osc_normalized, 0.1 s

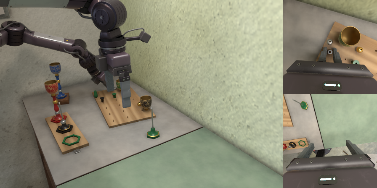R 527 -263 1111, 0 0 -100, 0 -100 0, 110. L 702 392 853, 50 13 -86, 26 -97 1, 20. Base. Camera 320 -886 1406, 37 83 -42, 90 -43 -6

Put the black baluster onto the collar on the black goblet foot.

[0.000, 0.000, 0.000, 0.000, 0.000, 0.000, -1.00, 0.002, 0.001, 0.040, -0.001, 0.003, 0.000, 0.75, 0.000, 0.000, 0.000]
